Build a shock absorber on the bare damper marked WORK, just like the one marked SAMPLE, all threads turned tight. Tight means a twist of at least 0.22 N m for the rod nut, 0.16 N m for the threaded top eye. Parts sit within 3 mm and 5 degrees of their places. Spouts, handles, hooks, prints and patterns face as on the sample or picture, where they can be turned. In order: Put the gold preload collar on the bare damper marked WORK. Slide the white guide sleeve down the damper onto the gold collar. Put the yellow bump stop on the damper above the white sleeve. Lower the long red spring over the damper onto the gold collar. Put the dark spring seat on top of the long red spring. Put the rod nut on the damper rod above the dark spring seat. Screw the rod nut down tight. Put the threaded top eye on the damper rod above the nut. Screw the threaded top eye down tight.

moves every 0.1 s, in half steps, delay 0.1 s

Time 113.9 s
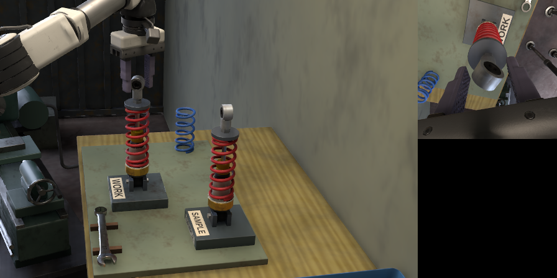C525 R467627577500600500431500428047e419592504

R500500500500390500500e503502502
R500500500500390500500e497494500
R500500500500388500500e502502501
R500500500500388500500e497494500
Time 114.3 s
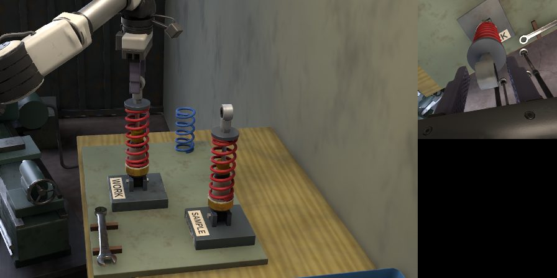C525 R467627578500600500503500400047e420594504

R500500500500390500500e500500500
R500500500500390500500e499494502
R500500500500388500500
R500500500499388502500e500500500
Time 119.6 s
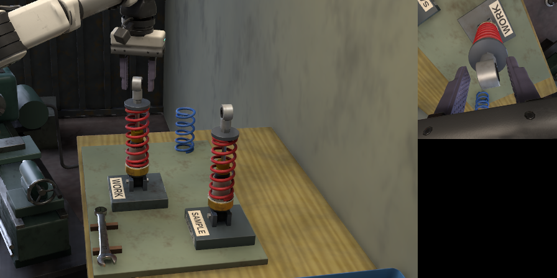C525 R467627577500600500400500507047e413582505

R498500499500492500500
R500500500500456500500
R500500500500416500500e522540492
R500500500500394500500
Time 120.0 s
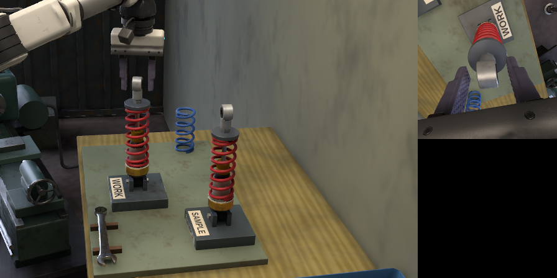C525 R467627577500600500401500487047e414583505

R500500500500390500500
R500500500500388500500
R500500500500388500500
R500502500500390500500e509516502
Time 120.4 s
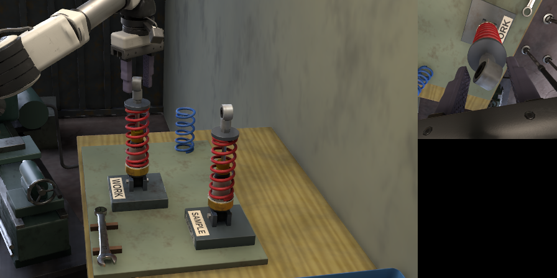C525 R467627577500600500439500421047e419592504

R500500500500390500500e503504502
R500500500500390500500e497494500
R500500500499388502500e502500501
R500500500499388502500e499494502
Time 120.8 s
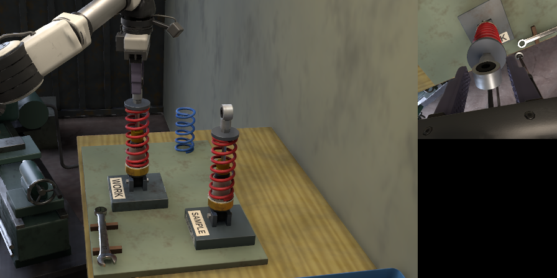C525 R467627577500600500512500401047e420594504

R500500500502390501500
R500500500502390501500e498498499
R500500500500388500500
R500498500500388500500e496492499
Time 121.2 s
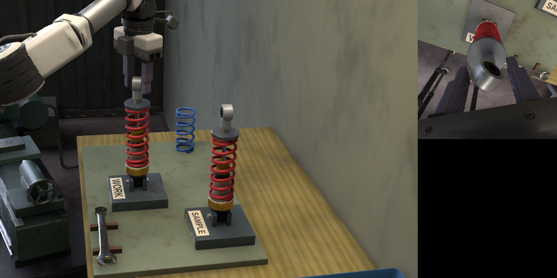C525 R467627577500600500579500439047e420595504

R499500502500396500500e500500500
R500500500500434500500
hold
R501500498500496500500
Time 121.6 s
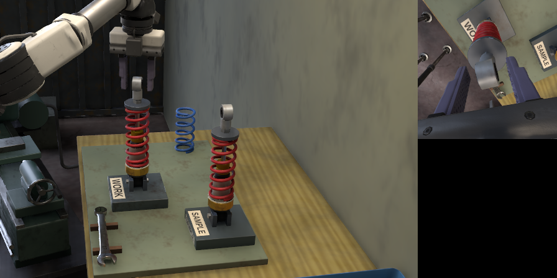C525 R467627578500600500600500493047e420595504

R501500498500500500466
R500500500
hold
hold
